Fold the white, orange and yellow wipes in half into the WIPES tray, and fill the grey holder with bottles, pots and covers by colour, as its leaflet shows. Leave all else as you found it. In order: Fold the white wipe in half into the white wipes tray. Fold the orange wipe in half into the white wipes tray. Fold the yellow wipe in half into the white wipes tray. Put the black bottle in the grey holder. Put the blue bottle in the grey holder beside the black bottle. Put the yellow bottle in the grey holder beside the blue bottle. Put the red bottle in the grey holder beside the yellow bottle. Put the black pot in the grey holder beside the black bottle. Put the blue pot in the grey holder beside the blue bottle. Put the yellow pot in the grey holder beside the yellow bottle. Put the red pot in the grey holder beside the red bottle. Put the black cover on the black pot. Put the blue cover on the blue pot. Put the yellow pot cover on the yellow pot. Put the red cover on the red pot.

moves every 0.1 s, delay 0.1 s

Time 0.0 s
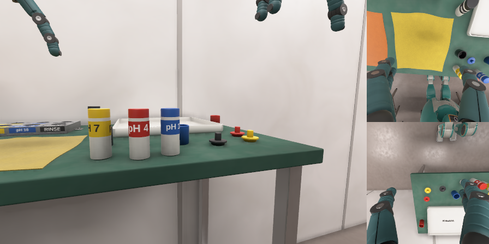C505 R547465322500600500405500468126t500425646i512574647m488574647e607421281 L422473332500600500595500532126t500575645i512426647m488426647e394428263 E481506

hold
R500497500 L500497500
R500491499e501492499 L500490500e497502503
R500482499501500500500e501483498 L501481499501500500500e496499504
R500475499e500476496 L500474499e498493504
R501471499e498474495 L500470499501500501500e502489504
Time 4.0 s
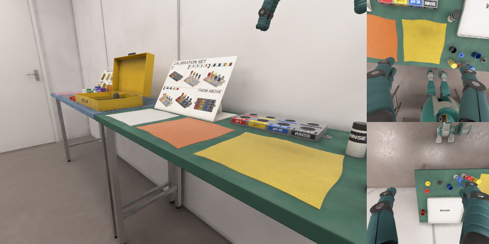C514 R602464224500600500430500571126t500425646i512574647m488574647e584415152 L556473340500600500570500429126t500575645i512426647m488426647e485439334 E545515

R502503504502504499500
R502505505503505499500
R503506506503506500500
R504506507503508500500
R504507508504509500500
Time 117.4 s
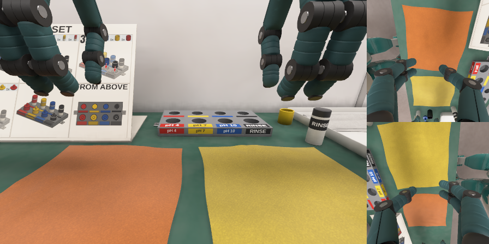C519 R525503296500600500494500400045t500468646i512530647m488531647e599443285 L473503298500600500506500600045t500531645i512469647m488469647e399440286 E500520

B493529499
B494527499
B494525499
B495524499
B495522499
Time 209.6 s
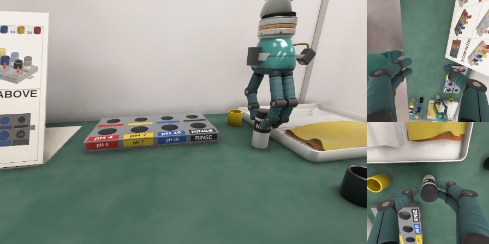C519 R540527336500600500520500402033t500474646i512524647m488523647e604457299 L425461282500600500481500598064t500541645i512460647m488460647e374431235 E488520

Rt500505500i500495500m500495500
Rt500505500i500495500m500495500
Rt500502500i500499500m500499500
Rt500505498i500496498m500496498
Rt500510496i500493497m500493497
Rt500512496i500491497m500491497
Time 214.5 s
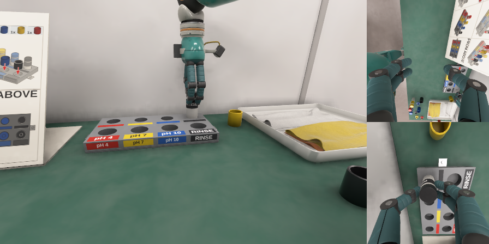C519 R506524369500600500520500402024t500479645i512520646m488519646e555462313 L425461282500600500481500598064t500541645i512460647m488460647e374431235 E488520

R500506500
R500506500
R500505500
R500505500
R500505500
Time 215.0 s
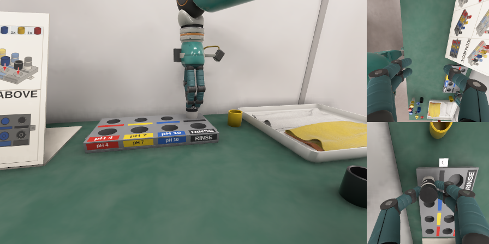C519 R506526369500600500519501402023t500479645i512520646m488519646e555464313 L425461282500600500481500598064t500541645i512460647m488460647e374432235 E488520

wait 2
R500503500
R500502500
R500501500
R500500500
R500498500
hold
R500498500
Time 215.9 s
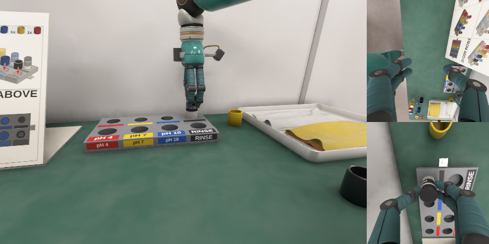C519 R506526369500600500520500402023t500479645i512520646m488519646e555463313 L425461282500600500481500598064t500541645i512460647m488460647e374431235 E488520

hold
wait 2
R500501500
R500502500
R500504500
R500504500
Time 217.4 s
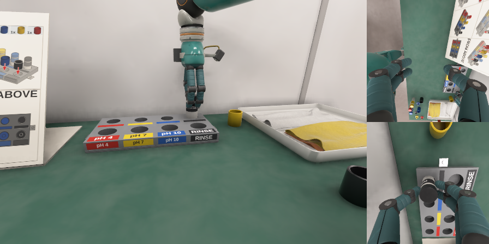C519 R506526369500600500520500402027t500477645i512522646m488521647e555463313 L425461282500600500481500598064t500541645i512460647m488460647e374431235 E488520

R500478500t500492500i500508500m500509500
R500480500m500508500
R500488500m500506500
R500496500t500498500
R500499500
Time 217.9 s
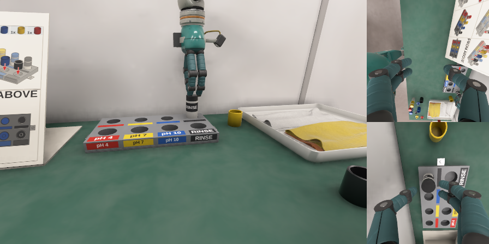C519 R506518369500600500520500402044t500469645i512530646m488530647e555459313 L425461282500600500481500598064t500541645i512460647m488460647e374431235 E488520

hold
R501499499t500495500i500504500m500504500
R506494495
R513487489
R518483485
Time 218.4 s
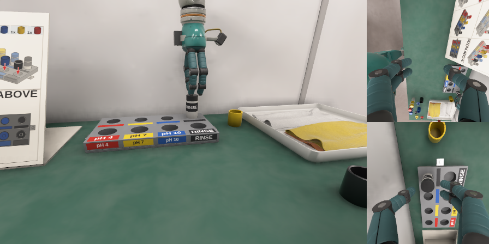C519 R507516368500600500520500402051t500465645i512533646m488533647e557458313 L425461282500600500481500598064t500541645i512460647m488460647e374431235 E488520

R521484482m500501500
R524490479
R527496477
R531500475
R533500473499500500500
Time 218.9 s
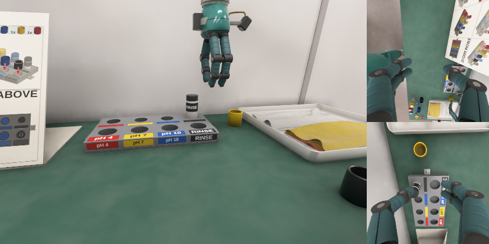C519 R518510358500600501520501402054t500464645i512534646m488535647e576453310 L425461282500600500481500598064t500541645i512460647m488460647e374431235 E488520

R534500470e541493484
R535500469e542492480
R537500469
R538500468
R538499468
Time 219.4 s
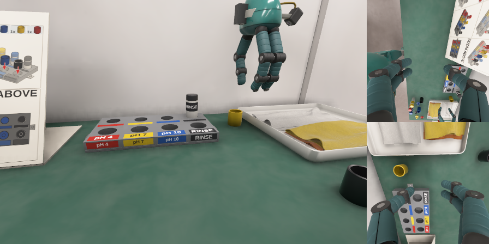C519 R537510342500600501520501402054t500464645i512534646m488535647e599450300 L425461282500600500481500598064t500541645i512460647m488460647e374431235 E488520

R537500468
R536500469
R535500471
R533500472
R531500474
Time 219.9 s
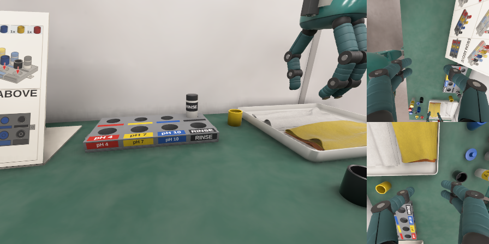C519 R557510325500600501519501402054t500464645i512534646m488535647e619447283 L425461282500600500481500598064t500541645i512460647m488460647e374431235 E488520

R528500476
R525500478
R522500481499500500500
R519500484
R511500491
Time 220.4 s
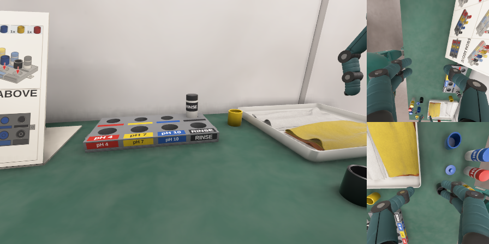C519 R571510312500600501520501402054t500464645i512534646m488535647e629444265 L425461282500600500481500598064t500541645i512460647m488460647e374431235 E488520

hold
R500500500
hold
B499499500
B492496500
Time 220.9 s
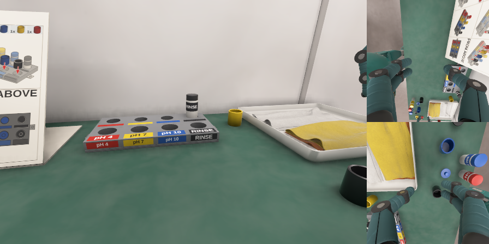C519 R574510309500600500520500402054t500464645i512534646m488535647e630443261 L425461282500600500481500598064t500541645i512460647m488460647e374431235 E488520

B478491500
B464486500
B453482500
B449480500
B451480500
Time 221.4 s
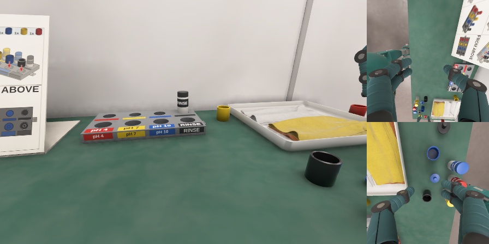C519 R574509309500600500520500402054t500464645i512534646m488535647e630443261 L425461282500600500481500598064t500541645i512460647m488460647e374431235 E488520

B459484500
B471489500
B486495500
hold
hold
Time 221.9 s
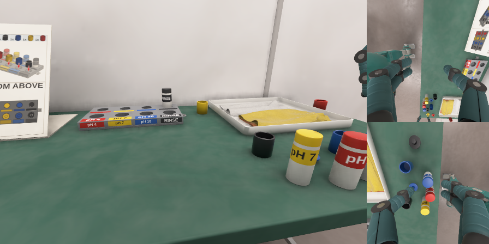C519 R574509309500600500520501402054t500464645i512534646m488535647e630444262 L425461282500600500481500598064t500541645i512460647m488460647e374432236 E488520

hold
hold
hold
hold
hold
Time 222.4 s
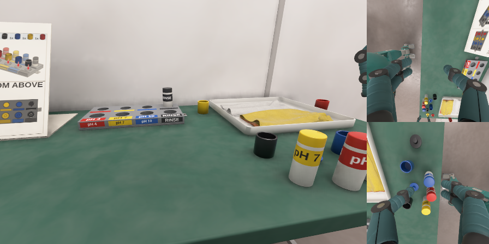C519 R574509309500600500520500402054t500464645i512534646m488535647e630444262 L425461282500600500481500598064t500541645i512460647m488460647e374431236 E488520

hold
hold
R499507499
R498515499
R497518499
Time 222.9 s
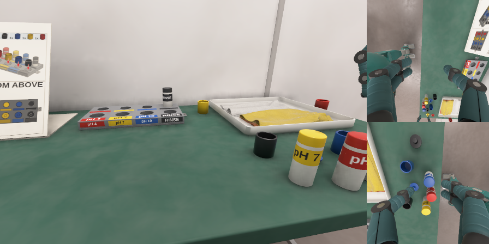C519 R574511309500600500520500402054t500464645i512534646m488535647e630444262 L425461282500600500481500598064t500541645i512460647m488460647e374431235 E488520

R497517499t500504500i500497500m500496500
R499517499t500502500i500498500m500498500
R500516500t500506499i500495499m500495499
R500515500t500501500i500499500m500499500
R500515500t500505500i500496500m500496500
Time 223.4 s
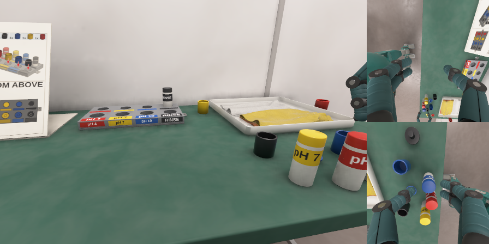C519 R573520309500600500520500402048t500467645i512532646m488532646e630445264 L425461282500600500481500598064t500541645i512460647m488460647e374431235 E488520

R500515500t500500501i500500501m500500501
R500514500
R500509500m500501500
hold
R500500500
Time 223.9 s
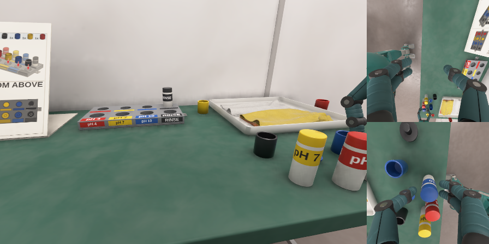C519 R573527309500600500520500402045t500469646i512531647m488531647e629447266 L425461282500600500481500598064t500541645i512460647m488460647e374431235 E488520

Rt500505500i500495500m500495500
hold
Rt500505500i500495500m500495500
Rt500505500i500495500m500495500
Rt500505500i500495500m500495500
Rt500505500i500495500m500495500
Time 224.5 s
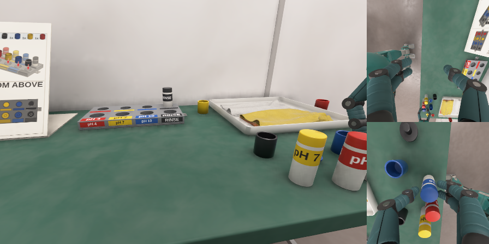C519 R573527309500600500520500402033t500474646i512525647m488525647e629447266 L425461282500600500481500598064t500541645i512460647m488460647e374431235 E488520

Rt500505500i500495500m500495500
Rt500501500i500494500m500498500
Rt500504499i500497499m500497499
Rt500508497i500495498m500494498
Rt500511496i500494497m500493498
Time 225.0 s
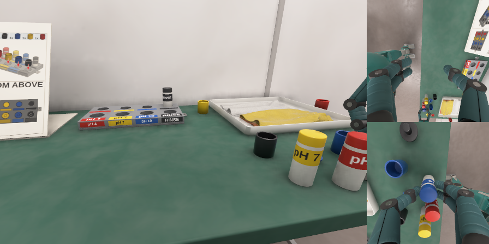C519 R573527309500600500520500402026t500478646i512520647m488521647e630447266 L425461282500600500481500598064t500541645i512460647m488460647e374431235 E488520

Rt500508497i500495498m500495498
Rt500509497i500493498m500494498
Rm500493498
hold
R500498500
R500490500t500509497
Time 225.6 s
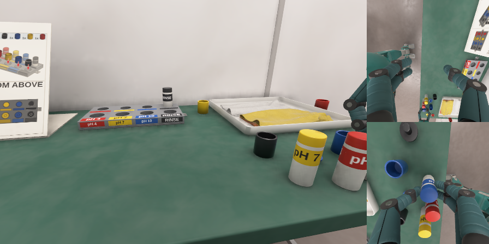C519 R573527309500600500520500402024t500479645i512521647m488520646e629447266 L425461282500600500481500598064t500541645i512460647m488460647e374431235 E488520

R500480501i500492498
R499475503t500510497
R498473505m500492498
R495472511t500511496i500491497
R492471518m500491497
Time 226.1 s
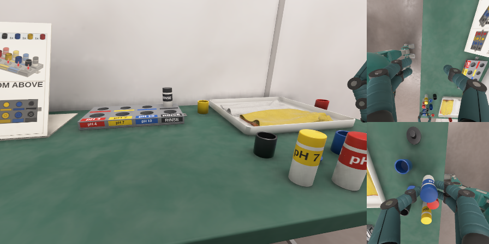C519 R572517310500600500520500402024t500480645i512520647m488520646e630445264 L425461282500600500481500598064t500541645i512460647m488460647e374431235 E488520

R487472526
R483474531
R480483531e481502531
R479491529e480501529
R477497526e480502527
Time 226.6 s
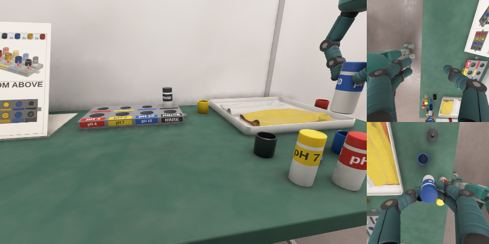C519 R565504324500600500520500402024t500480645i512520647m488520646e623446276 L425461282500600500481500598064t500541645i512460647m488460647e374431235 E488520

R475499524
R471501523
R467501523
R464501521
R462501520
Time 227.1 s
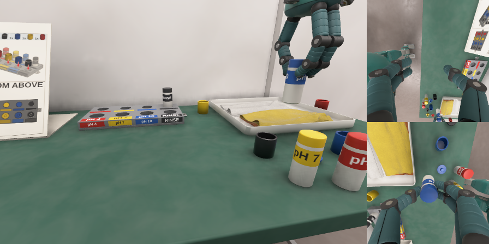C519 R551503337500600499520499402024t500480645i512520647m488520646e610448292 L425461282500600500481500598064t500541645i512460647m488460647e374431235 E488520

R460502518
R459502516
R458503515
R457503513e460499517
R457503511501500500500e461500514
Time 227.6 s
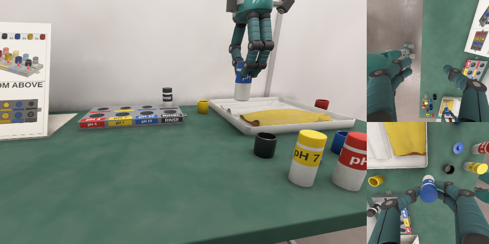C519 R529504347500600499520499402024t500480645i512520647m488520646e591451305 L425461282500600500481500598064t500541645i512460647m488460647e374431235 E488520

R458503510e461502512
R460504508
R463504507
R466504506
R471503504
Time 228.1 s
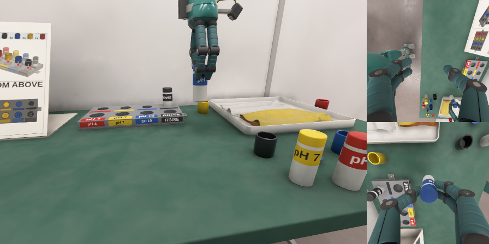C519 R507506352500600500520500402024t500480645i512520647m488520646e570452311 L425461282500600500481500598064t500541645i512460647m488460647e374431235 E488520

R483502502
hold
R500500500
hold
B501501500
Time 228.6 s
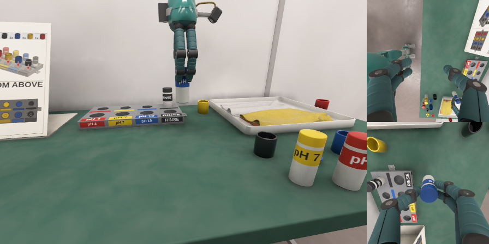C519 R499507353500600500520500402024t500480645i512520647m488520646e561453312 L425461282500600500481500598064t500541645i512460647m488460647e374431235 E488520

B507505500
B519512500
B532519500
B542526500
B548530500
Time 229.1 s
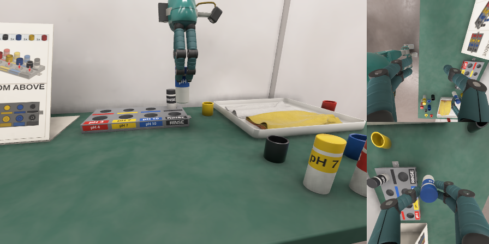C519 R499507353500600500520501402024t500480645i512520647m488520646e561453313 L425460282500600500481500598064t500541645i512460647m488460647e374432236 E488520

B549530500
B545527499
B536522499
B525515500
B511507500
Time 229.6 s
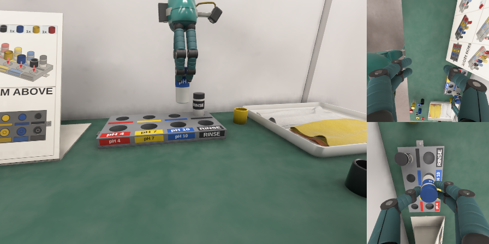C520 R499507353500600500520500402024t500480645i512520647m488520646e562453312 L425461283500600500481500598064t500541645i512460647m488460647e375431235 E488520

hold
hold
hold
hold
hold
